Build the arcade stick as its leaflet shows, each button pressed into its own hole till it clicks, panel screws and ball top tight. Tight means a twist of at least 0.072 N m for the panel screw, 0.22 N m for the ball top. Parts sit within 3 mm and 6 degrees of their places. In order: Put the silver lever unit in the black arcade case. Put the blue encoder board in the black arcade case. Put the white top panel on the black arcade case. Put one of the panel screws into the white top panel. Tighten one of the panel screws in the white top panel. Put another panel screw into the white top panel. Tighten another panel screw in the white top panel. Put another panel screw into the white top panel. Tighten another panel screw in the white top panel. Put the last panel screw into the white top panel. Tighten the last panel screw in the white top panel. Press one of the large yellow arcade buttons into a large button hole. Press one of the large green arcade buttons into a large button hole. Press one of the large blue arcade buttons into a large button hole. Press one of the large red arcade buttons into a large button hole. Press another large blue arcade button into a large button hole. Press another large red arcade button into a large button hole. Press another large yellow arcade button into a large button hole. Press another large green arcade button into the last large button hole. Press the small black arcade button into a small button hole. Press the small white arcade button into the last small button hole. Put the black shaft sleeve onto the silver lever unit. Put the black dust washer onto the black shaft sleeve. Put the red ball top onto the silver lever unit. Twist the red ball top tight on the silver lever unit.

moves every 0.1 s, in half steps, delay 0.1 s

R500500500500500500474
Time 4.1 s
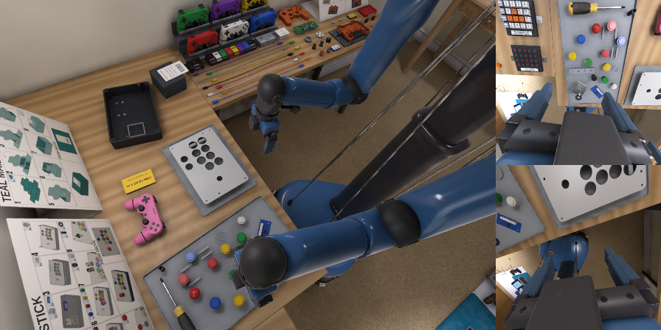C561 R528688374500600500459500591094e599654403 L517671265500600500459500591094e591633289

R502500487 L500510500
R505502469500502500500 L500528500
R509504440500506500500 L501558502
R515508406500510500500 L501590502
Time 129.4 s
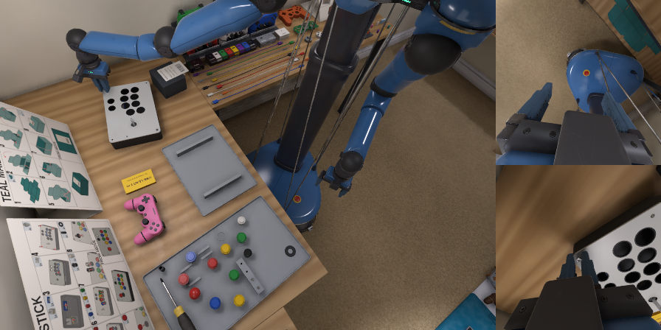C561 R372724451500600500600500502015e451654442 L609759362500600500411500545094e643676430

R500500500500392500500
R500500500500392500500
R500500500500390500500
R502500499500390500500
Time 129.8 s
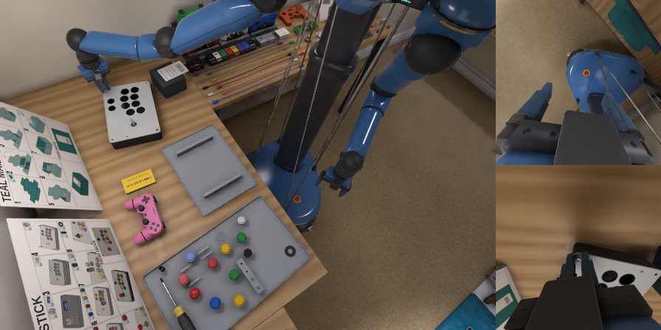C561 R372724451500600500565500576015e451654442 L609759362500600500411500545094e643676430

R502500499500390500500
R500498500500390500500
R500498500502390499500
R501500502502392499500
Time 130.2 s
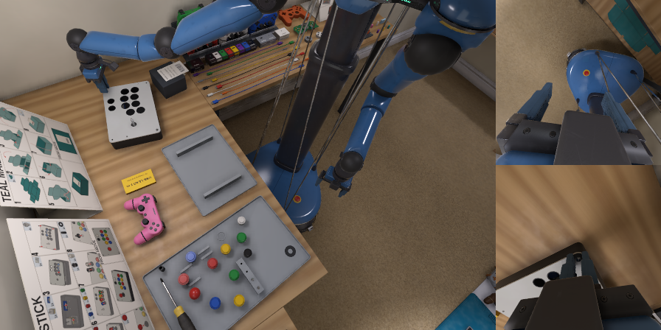C561 R372724451500600500487500599015e451655442 L609759362500600500411500545094e643676430

R500500500500392500500
R500500500500392500500
R500498500500390500500
R500500500500390500500
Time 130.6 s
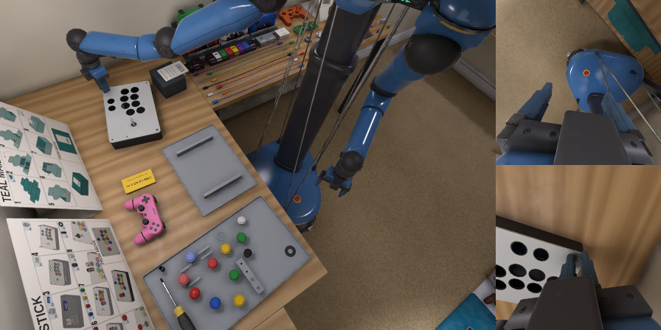C561 R372724451500600500418500557015e451654442 L609759362500600500411500545094e643676430

R500500500500390500500
R500498500500390500500
R500498500500392500500
R500500500500392500500
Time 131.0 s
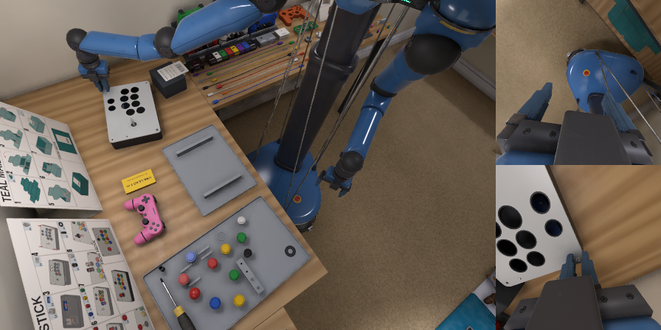C561 R372724451500600500403500477015e451654442 L609759362500600500411500545094e643676430

R500500500500390500500
R500500500500390500500
R500500500500400500485
R500498500500440500500
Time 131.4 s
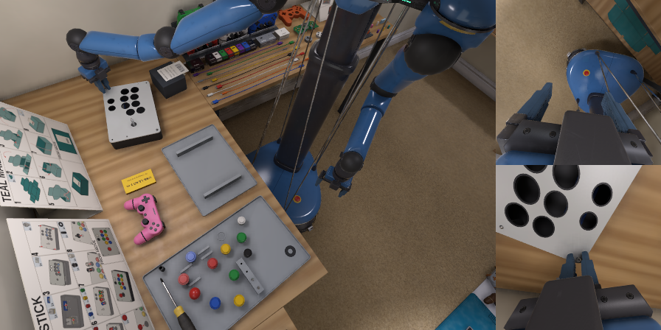C561 R372724451500600500451500413015e451654442 L609759362500600500411500545094e643676430

R500498500500492500500
R501500502500548500500
R501500502500588500500
R500500500500606500500
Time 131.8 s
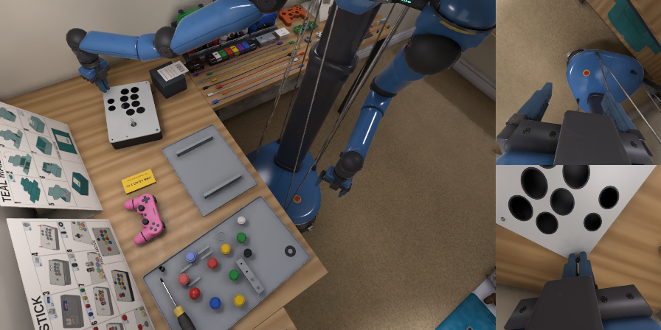C561 R372724451500600500443500418008e451654442 L609759362500600500411500545094e643676430

R500500500500608500500
R500500500500608500500
R500500500500608500500
R500500500500608500500
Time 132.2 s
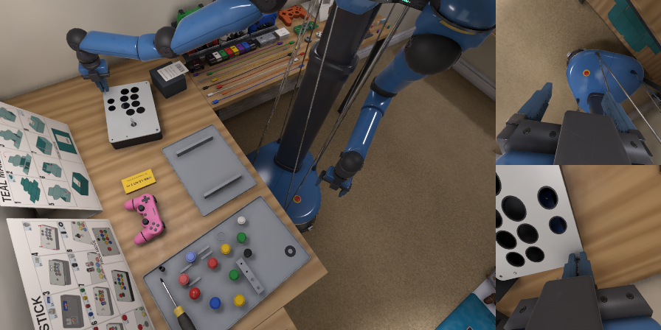C561 R372724451500600500401500486008e451654442 L609759362500600500411500545094e643676430

R500500500500608500500
R500500500500608500500
R500500500500608500500
R500500500500608500500
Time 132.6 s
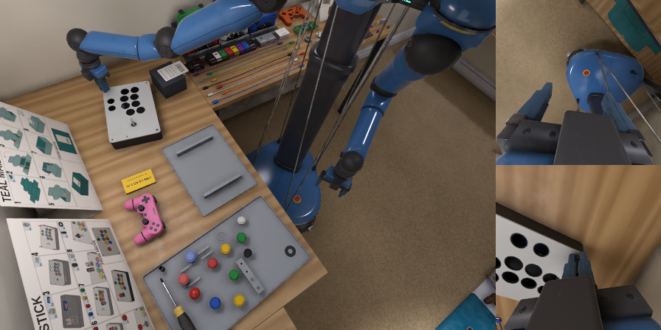C561 R372724451500600500422500563008e451655442 L609759362500600500411500545094e643676430

R500500500500608500500
R500500500500608500500
R500500500500608500500
R500500500500608500500
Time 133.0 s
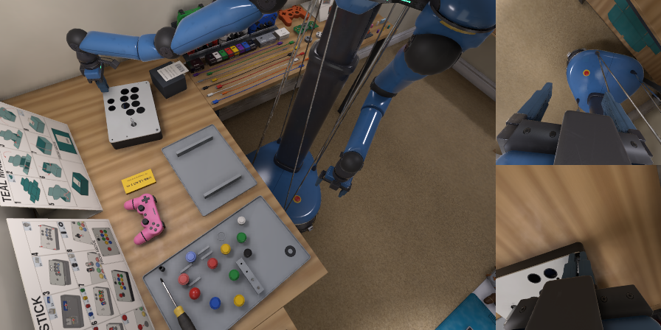C561 R372724451500600500494500600008e451655442 L609759362500600500411500545094e643676430

R498500501500608500500
R498500501500608500500
R498498501500608500500
R498498501500608500500
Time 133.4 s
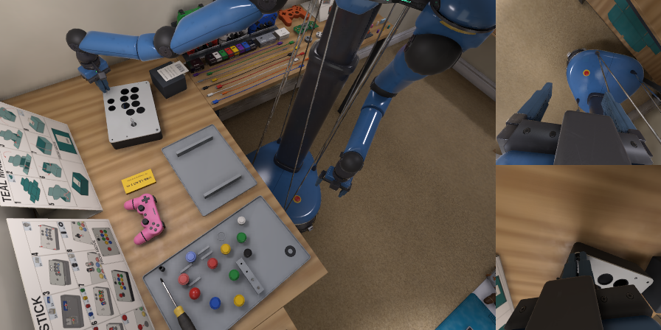C561 R372724451500600500569500572008e451654442 L609759362500600500411500545094e643676430

R500498500500608500500
R500498500501608502500
R500498500501608502500
R501498502500608500500
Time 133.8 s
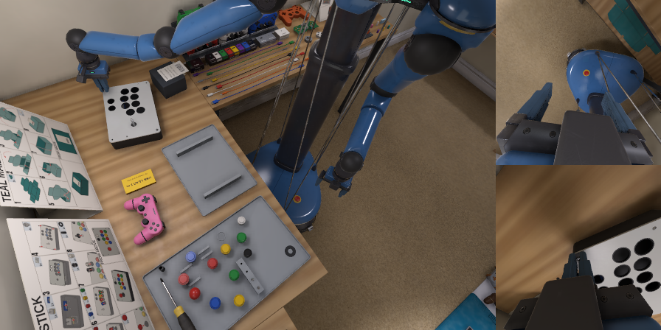C561 R372724451500600500600500498008e451654442 L609759362500600500411500545094e643676430

R501498502500608500500
R501498502500608500500
R501498502500608500500
R501498502500608500500
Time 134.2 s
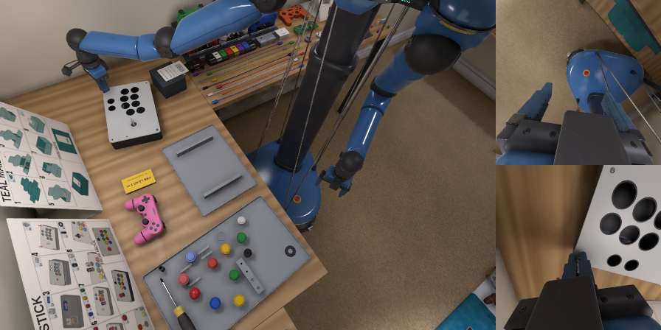C561 R372724451500600499566500425008e451654442 L609759362500600500411500545094e643676430

R501498502500600500510
R501498502502566499507
R501498502502528499500
R500498500500508500500
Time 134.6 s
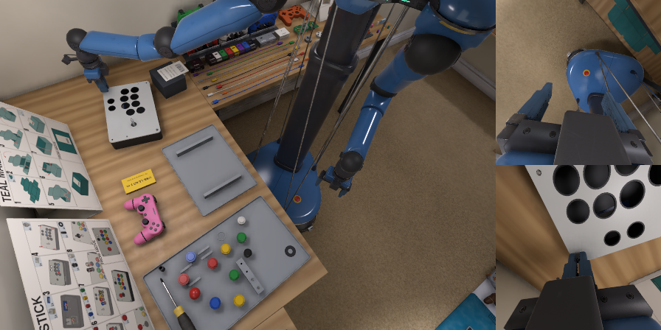C561 R372724451500600500512500401010e451654442 L609759362500600500411500545094e643676430

hold
hold
hold
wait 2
R501500502500454500500
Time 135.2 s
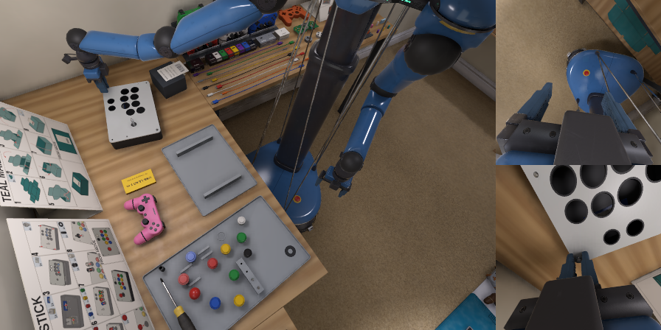C561 R372724451500600499510499401015e451654442 L609759362500600500411500545094e643676430

R501500502500408500500
R500500500500392500500
R500498500500390500500
R500498500500390500500
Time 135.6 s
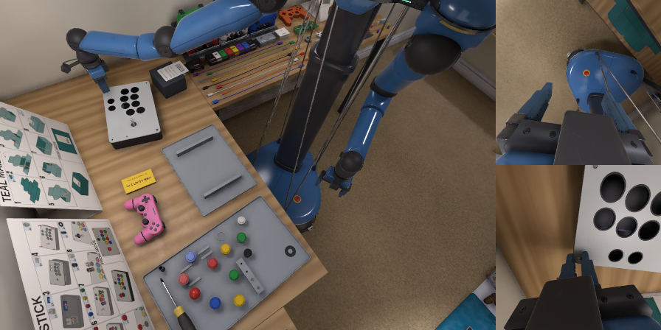C561 R372724451500600500569500428015e451654442 L609759362500600500411500545094e643676430

R502500499500392500500
R502500499500392500500
R500500500500390500500
R500500500500390500500
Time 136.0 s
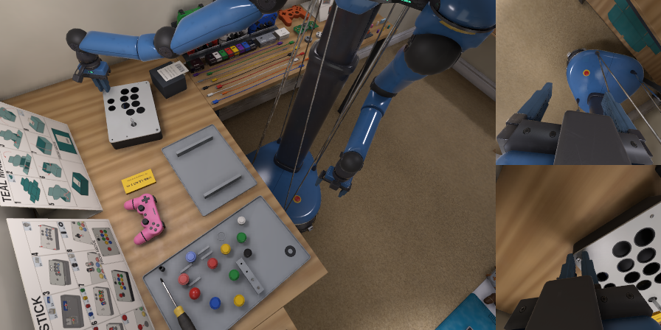C561 R372724451500600500600500502015e451654442 L609759362500600500411500545094e643676430

R500498500500390500500
R500498500500390500500
R500500500500390500500
R500500500500392500500
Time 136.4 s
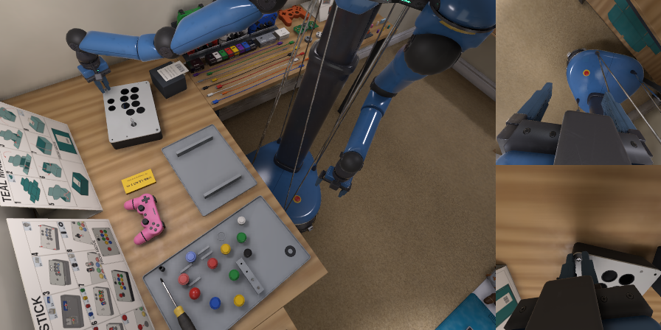C561 R372724451500600500565500576015e451654442 L609759362500600500411500545094e643676430

R500500500500392500500
R501500502500390500500
R501500502500390500500
R500498500502390499500
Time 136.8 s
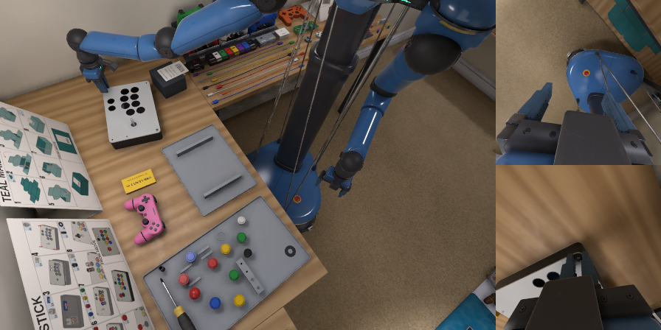C561 R372724451500600500487500599015e451655442 L609759362500600500411500545094e643676430

R500498500502390499500
R500500500500392500500
R500500500500392500500
R500498500500390500500
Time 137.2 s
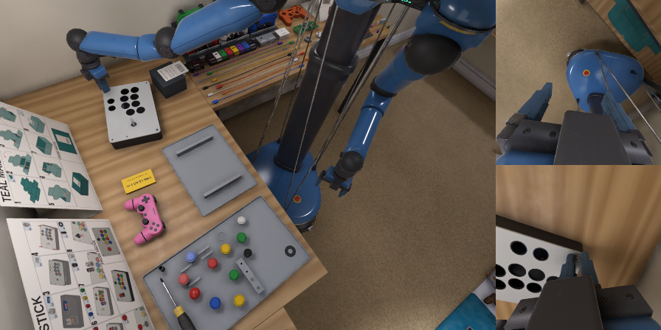C561 R372724451500600500418500557015e451654442 L609759362500600500411500545094e643676430

R500498500500390500500
R500500500500392500500
R500500500500392500500
R500500500500390500500
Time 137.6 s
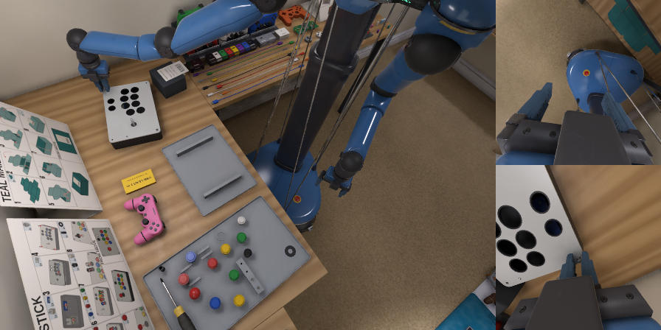C561 R372724451500600500403500478015e451655442 L609759362500600500411500545094e643676430

R500500500500390500500
R500498500500390500500
R500498500500400500485
R502500499500442500500
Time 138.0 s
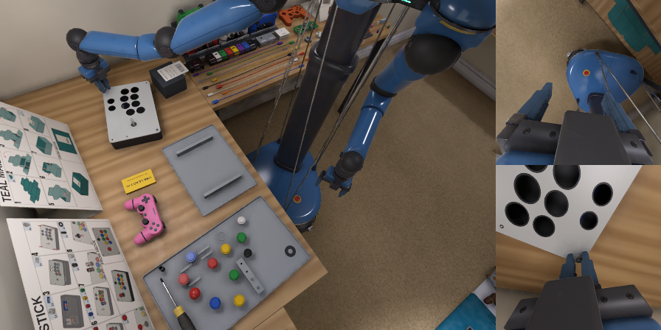C561 R372724451500600500451500413015e451654442 L609759362500600500411500545094e643676430

R502500499500492500500
R500500500500548500500
R500500500500588500500
R500500500500604500500
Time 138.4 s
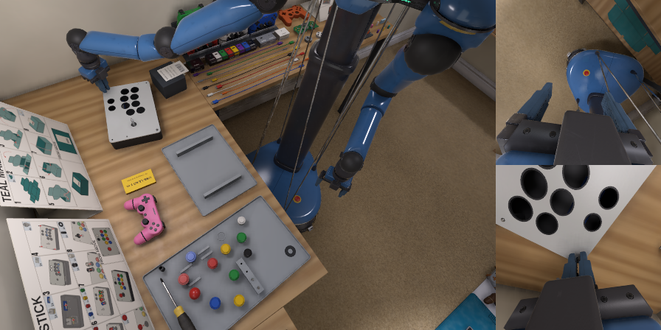C561 R372724451500600500443500418008e451654442 L609759362500600500411500545094e643676430

R500500500500608500500
R500500500500608500500
R500500500500608500500
R500498500500608500500
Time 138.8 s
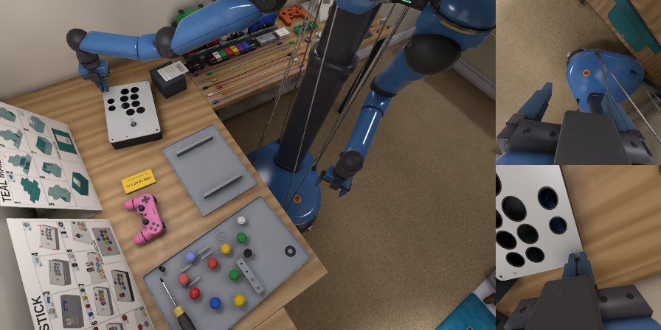C561 R372724451500600500401500486008e451654442 L609759362500600500411500545094e643676430

R500498500500608500500
R500498500500608500500
R500498500500608500500
R500498500500608500500
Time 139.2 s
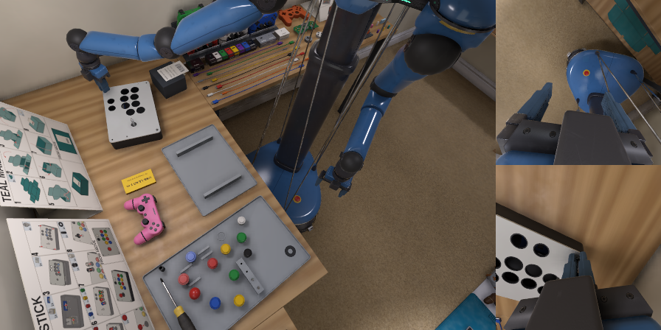C561 R372724451500600500422500563008e451655442 L609759362500600500411500545094e643676430

R500498500500608500500
R501498502500608500500
R501498502500608500500
R500498500500608500500
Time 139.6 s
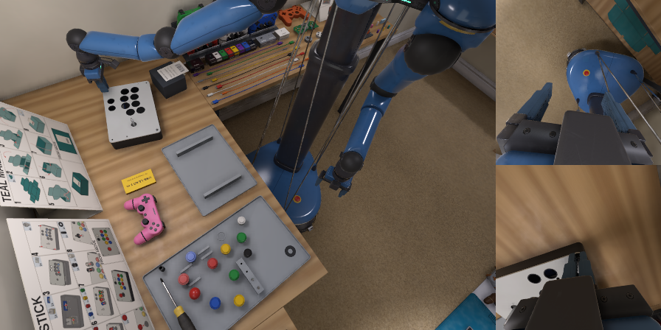C561 R372724451500600500494500600008e451654442 L609759362500600500411500545094e643676430

R500498500500608500500
R500498500500608500500
R500498500500608500500
R500498500500608500500
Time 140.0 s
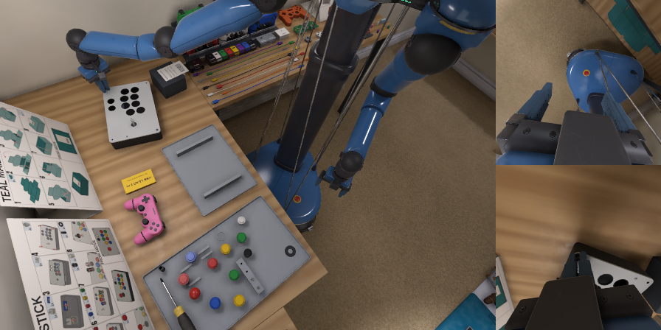C561 R372724451500600500569500572008e451654442 L609759362500600500411500545094e643676430

R500498500500608500500
R500498500500608500500
R500498500500608500500
R500498500501606502500
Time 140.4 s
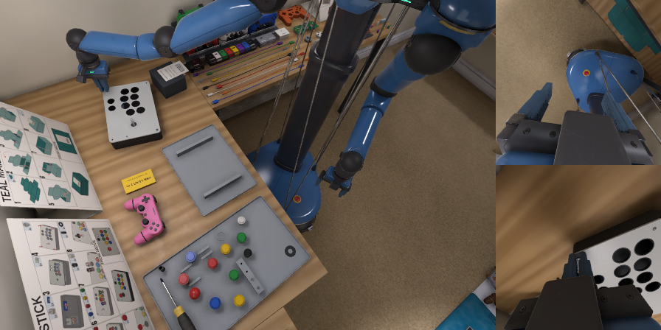C561 R372724451501600500600499498008e451654442 L609759362500600500411500545094e643676430

R500498500501608502500
R500498500500608500500
R500498500500608500500
R500498500500608500500
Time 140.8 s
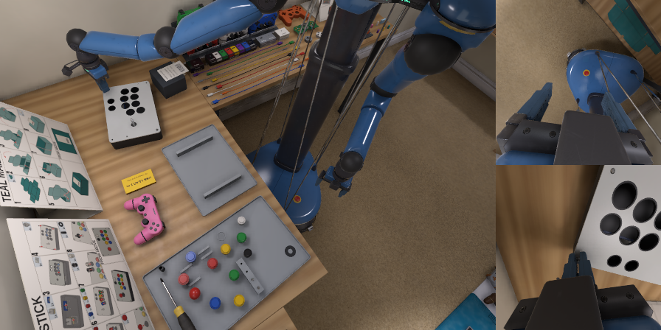C561 R372724451500600500566500425008e451654442 L609759362500600500411500545094e643676430

R500498500500600500510
R500498500500566500507
R500498500500528500500
R500498500500508500500
